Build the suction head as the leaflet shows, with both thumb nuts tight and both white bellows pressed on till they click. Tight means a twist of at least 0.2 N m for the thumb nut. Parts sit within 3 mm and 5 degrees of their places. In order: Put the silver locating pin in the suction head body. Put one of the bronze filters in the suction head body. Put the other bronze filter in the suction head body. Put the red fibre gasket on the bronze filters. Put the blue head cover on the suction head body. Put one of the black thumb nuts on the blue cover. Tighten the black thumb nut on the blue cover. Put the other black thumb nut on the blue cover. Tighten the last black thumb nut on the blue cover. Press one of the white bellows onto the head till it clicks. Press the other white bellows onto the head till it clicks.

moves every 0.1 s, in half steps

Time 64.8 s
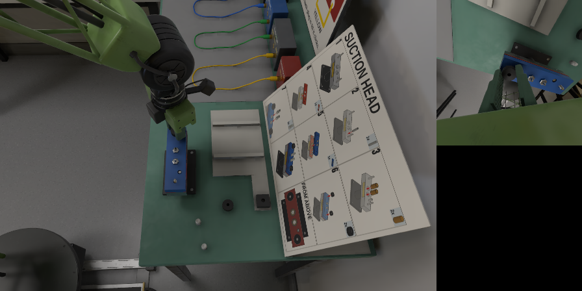C561 R477648338500600500559500420028e399506302

hold
hold
R500500500500494500500
R500500500500466500500
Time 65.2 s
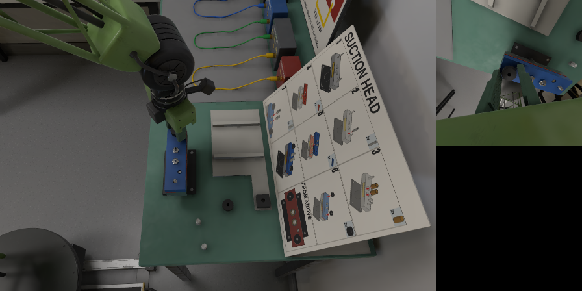C561 R477648338500600500561500421031e399506302

R500500500500436500500
R500500500500424500500
R500500500500422500500
R500500500500422500500
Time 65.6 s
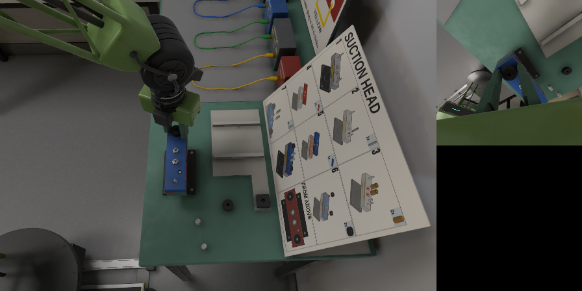C561 R477648338500600500596500471031e399506302

R500500500500422500500
R500500500500420500500
R500500500500420500500
R500500500500422500500
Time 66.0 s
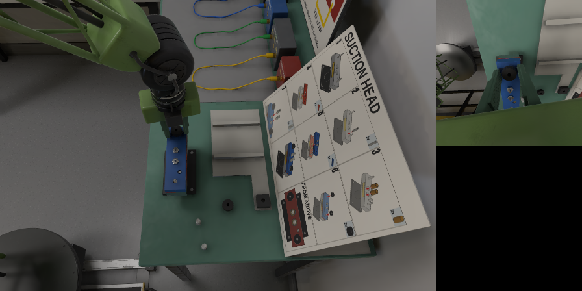C561 R477648338500600500595500531031e399506302

R500500500500422500500
R500500500500422500500
R500500500500422500500
R500500500500422500500
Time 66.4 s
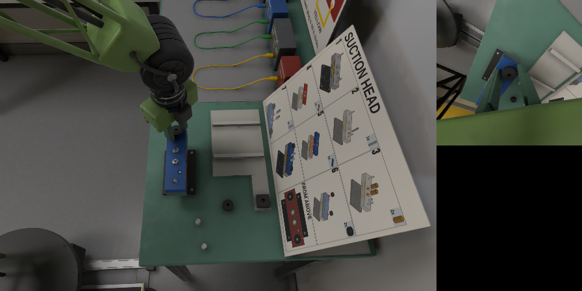C561 R477648338500600500567500575031e399506302

R500500500500422500500
R500500500500422500500
R500500500500422500500
R500500500500422500500
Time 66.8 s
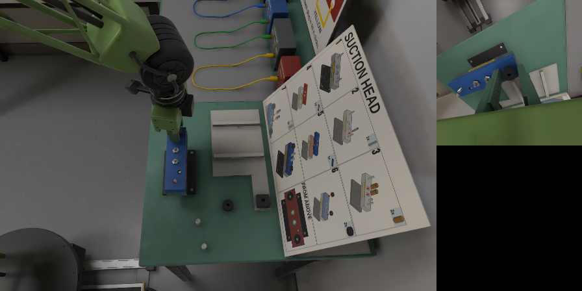C561 R477648338500600500505500600031e399506302

R500500500500420500500
R500500500500420500500
R500500500500422500500
R500500500500422500500
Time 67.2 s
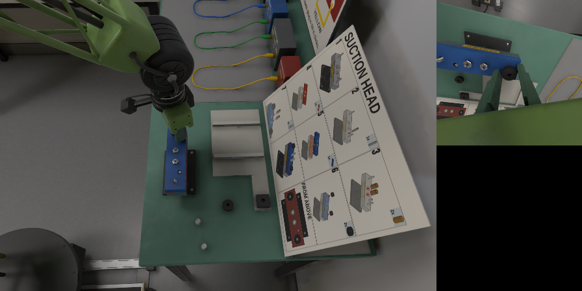C561 R477648338500600500447500585031e399506302

R500500500500422500500
R500500500500422500500
R500500500500422500500
R500500500499422498500
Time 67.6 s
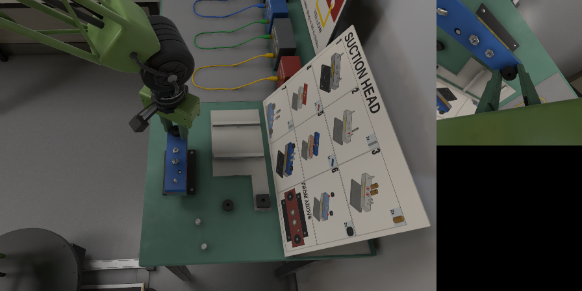C561 R477648338500600500411500546031e400506302

R500500500499422498500
R500500500500422500500
R500500500500422500500
R500500500500420500500
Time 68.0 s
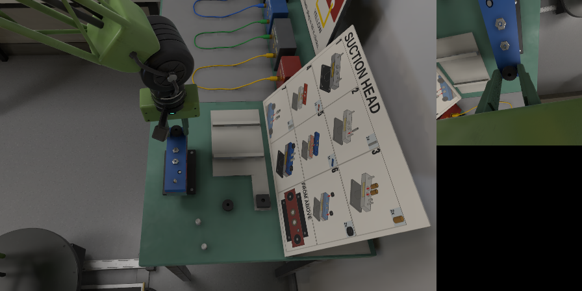C561 R477648338500600500402500480031e399506302

R500500500500420500500
R500500500500422500500
R500500500500422500500
R500500500500422500500
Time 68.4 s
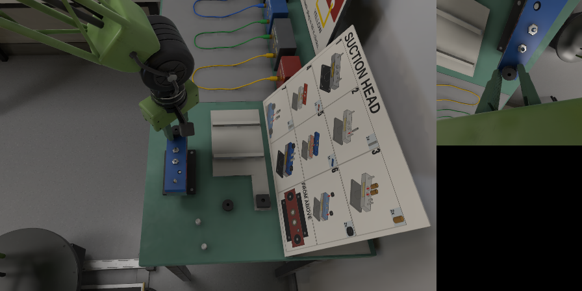C561 R477648338500600500426500433031e399506302

R500500500500428500500
R500498500500456500500
R500500500500484500500
hold
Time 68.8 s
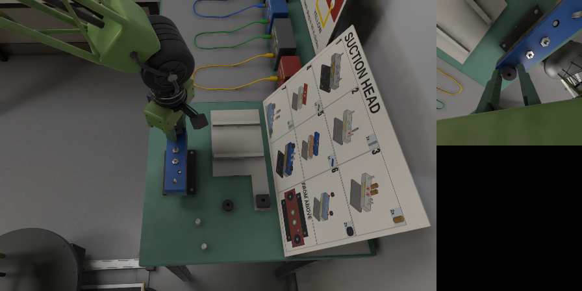C561 R477648338500600500454500411031e400506302

R500500500
R500500500500502500468
R500500500
hold
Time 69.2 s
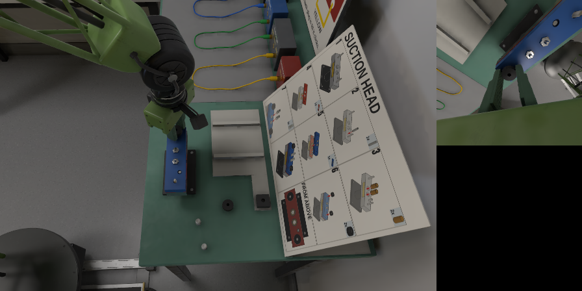C561 R477649338500600500453500412025e400506302

hold
hold
hold
R500498500500506500500
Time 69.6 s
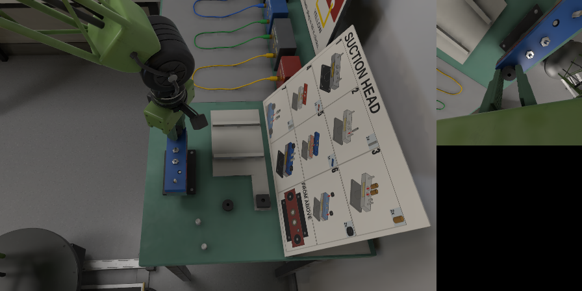C561 R477649338500600500453500412024e400506302

R500498500500534500500
R500498500500562500500
R500498500500576500500
R500498500500578500500
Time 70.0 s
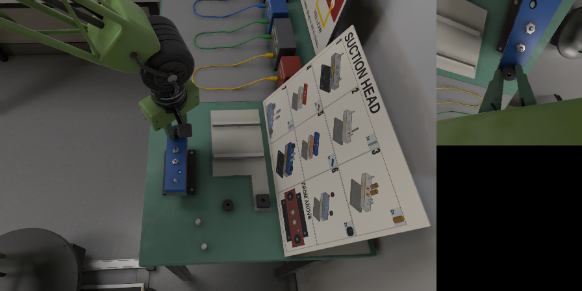C561 R477649338500600500418500443024e400506302

R500498500500578500500
R500498500500580500500
R500498500500580500500
R500498500500578500500
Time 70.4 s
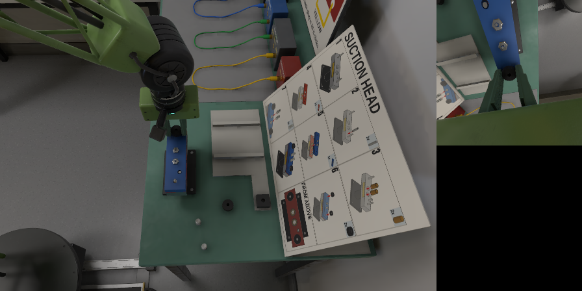C561 R477649338500600500400500500024e399506302

R500498500500578500500
R500498500500578500500
R500498500500578500500
R500498500500578500500
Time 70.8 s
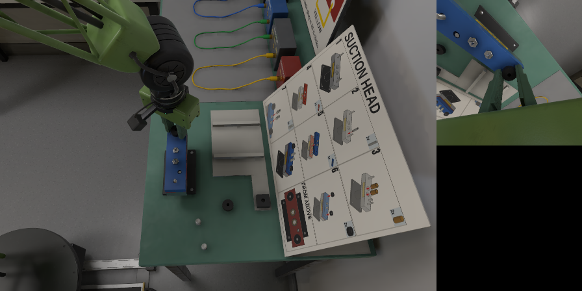C561 R477649338500600500418500557024e399506302

R500498500500578500500
R500498500500580500500
R500498500500580500500
R500498500500578500500
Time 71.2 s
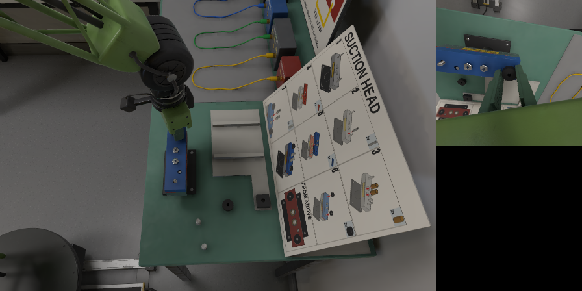C561 R477649338500600500465500594024e399506302

R500498500500578500500
R500498500500578500500
R500498500500578500500
R500498500500580500500
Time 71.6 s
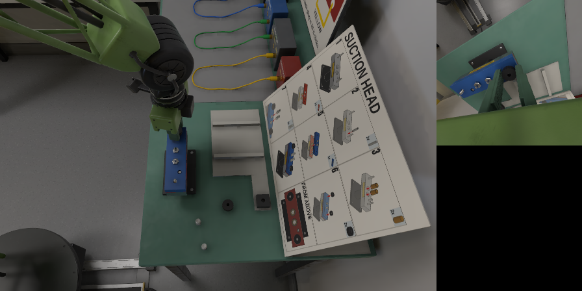C561 R477649338500600500525500597024e399506303

R500498500500580500500
R500498500500578500500
R500498500500578500500
R500498500500578500500
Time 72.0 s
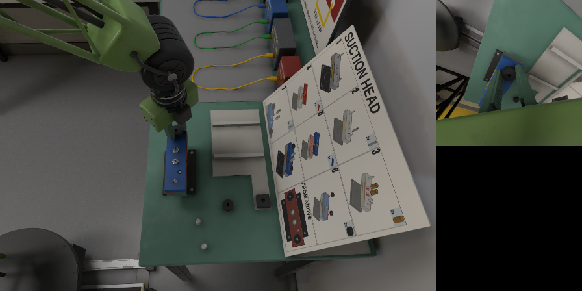C561 R477649338500600499576500565024e399506303

R500498500500578500500
R500498500502578499500
R500498500502580499500
R500498500500580500500
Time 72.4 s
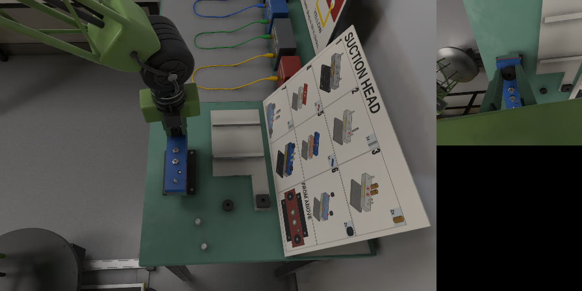C561 R477649338500600500598500518024e400506303

R500498500500578500500
R500498500502578499500
R500498500500578500500
R500498500500578500500
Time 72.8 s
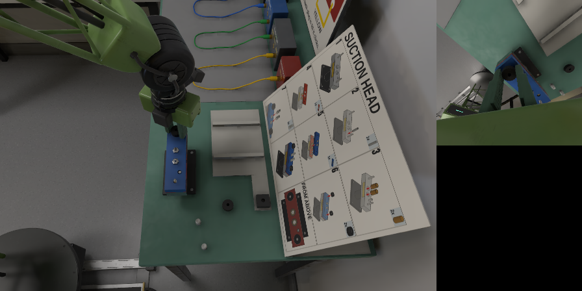C561 R477649338500600500591500459024e400507302

R500498500500578500500
R500498500500574500500
R500498500500546500500
hold
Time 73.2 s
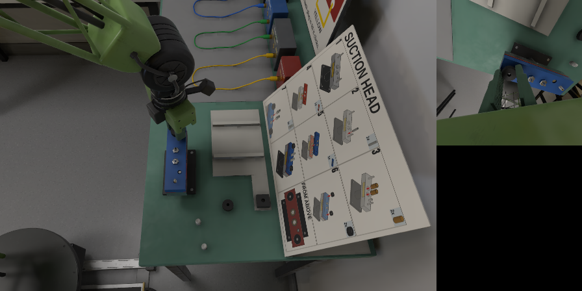C561 R477649338500600500560500420024e400506302

hold
R500498500500500500500
R500498500500500500510
R500498500500500500507
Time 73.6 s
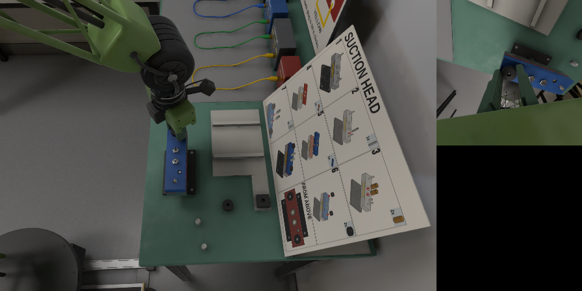C561 R477649338500600500560500420032e400506302

hold
hold
R500502500500494500500
R500500500500466500500
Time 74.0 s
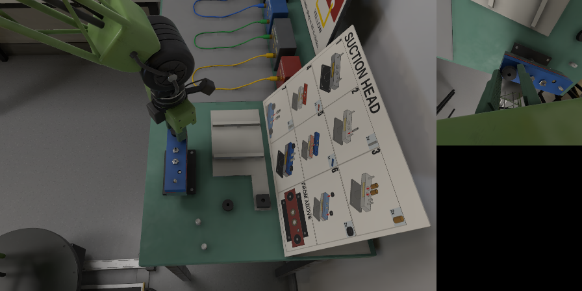C561 R477649338500600500564500423032e400506302

R500500500500436500500
R500500500500424500500
R500500500500422500500
R500500500500422500500
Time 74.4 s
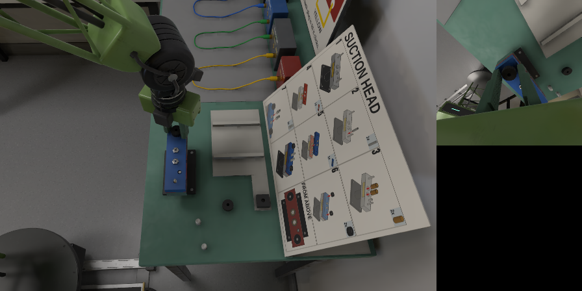C561 R477649338500600500596500471032e400506302

R500500500500422500500
R500500500500422500500
R500500500500422500500
R500500500500420500500
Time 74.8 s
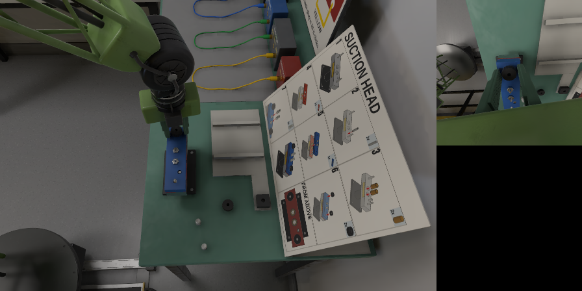C561 R477649338500600500595500530032e400506302

R500500500500420500500
R499500498500422500500
R500500500500422500500
R500500500500422500500
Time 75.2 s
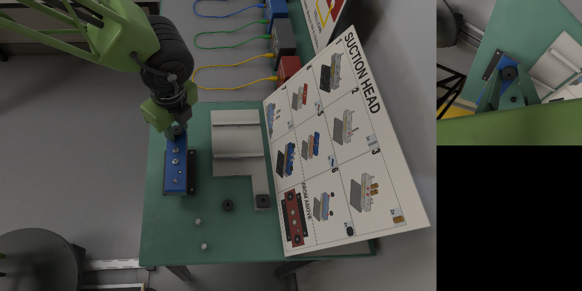C561 R477649338500600500561500579032e399506302

R500500500500422500500
R500500500500422500500
R500500500500422500500
R500500500500422500500
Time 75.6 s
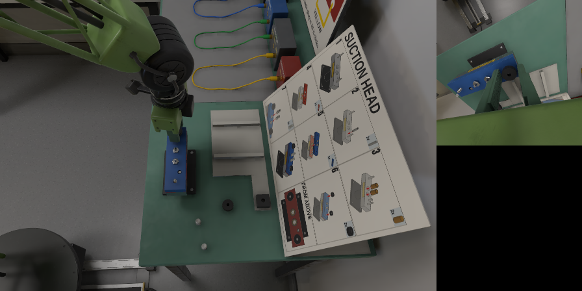C561 R477649338500600500505500600032e399506302

R500500500500422500500
R500500500500422500500
R500500500500420500500
R500500500500420500500
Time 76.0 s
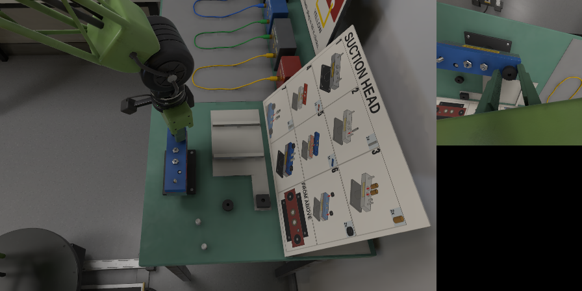C561 R477649338500600500447500584032e400506302

R500500500500422500500
R500500500500422500500
R500500500500422500500
R500500500500422500500
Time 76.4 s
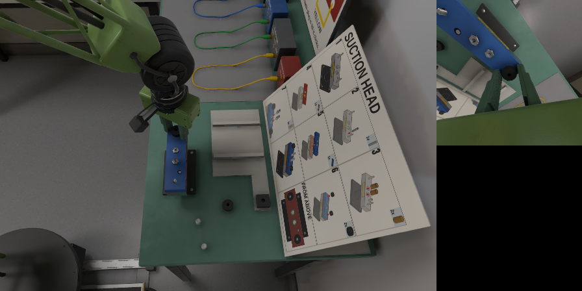C561 R477649338500600500408500539032e400506302

R500500500500422500500
R500500500499422498500
R500500500499422498500
R500500500500422500500
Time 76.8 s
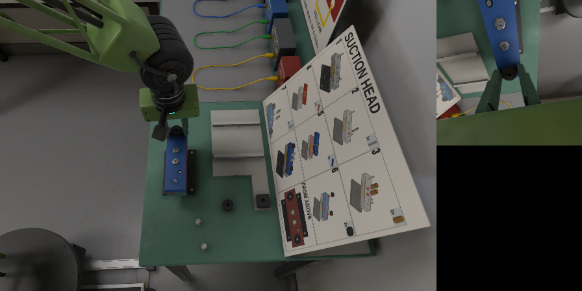C561 R477649338500600500402500480032e399506302

R500500500500422500500
R500500500500420500500
R500498500500420500500
R500500500500422500500
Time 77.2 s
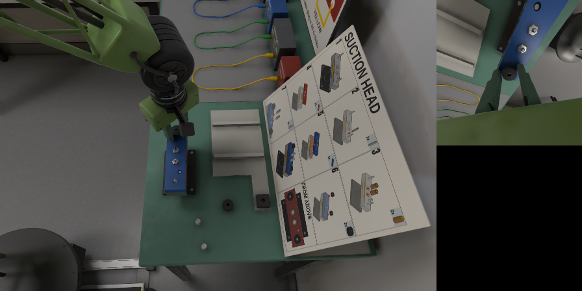C561 R477649337500600500431500427032e399506302

R500500500500428500500
R500500500500456500500
R500500500500486500500
R500500500500498500500
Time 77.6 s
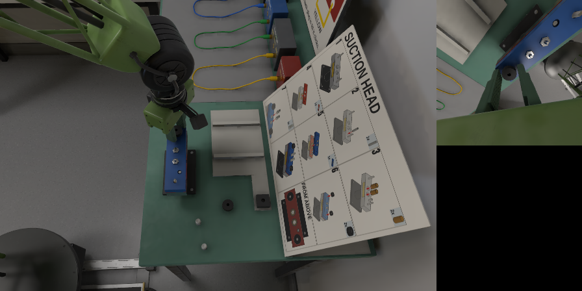C561 R477649338500600500454500411032e399506302

hold
R500500500500500500468
hold
hold
hold
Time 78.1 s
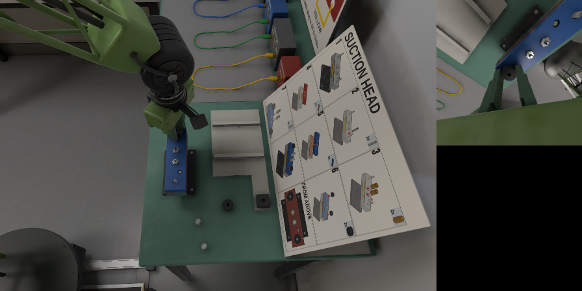C561 R477649338500600500454500411025e400506302

R500500500500506500500
R500500500500534500500
R500500500500564500500
R500500500500576500500
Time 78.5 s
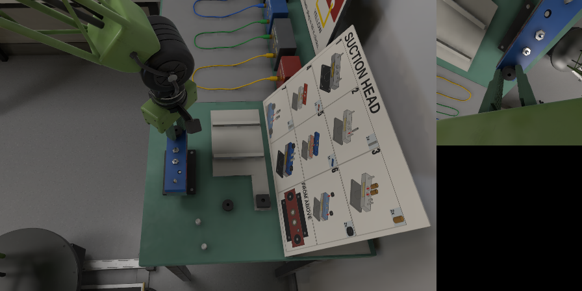C561 R477649338500600500433500426024e400506302

R500500500500578500500
R500500500500578500500
R500500500500580500500
R500500500500580500500
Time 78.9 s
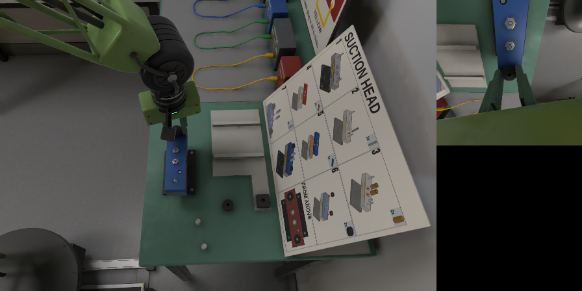C561 R477649337500600500403500478024e400506302

R500500500500578500500
R500500500500578500500
R500500500500578500500
R500500500500578500500
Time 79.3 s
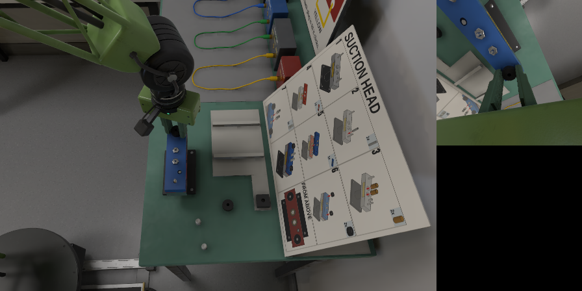C561 R477649337500600500407500537024e400506302

R500500500500578500500
R500500500500580500500
R500500500500580500500
R500500500500578500500
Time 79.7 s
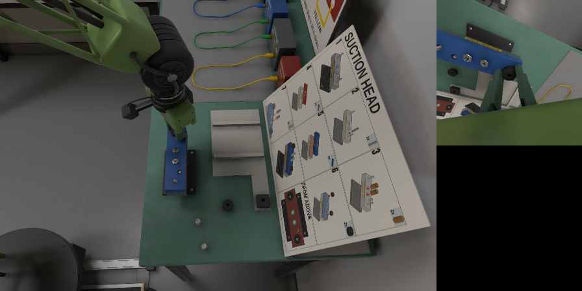C561 R477649337500600500445500584024e400506302

R500500500500578500500
R500500500500578500500
R500500500500578500500
R500500500500578500500
